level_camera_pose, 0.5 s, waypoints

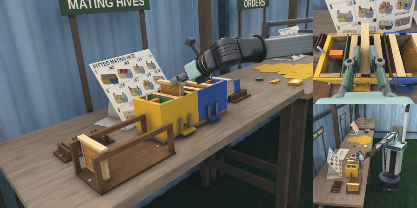R 54 215 903, -61 45 65, 73 0 68, 19. Camera 408, -3 31 95, 100 10 0
R513554476439545565573500568019

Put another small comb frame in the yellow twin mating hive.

R513563476439545565573500568000
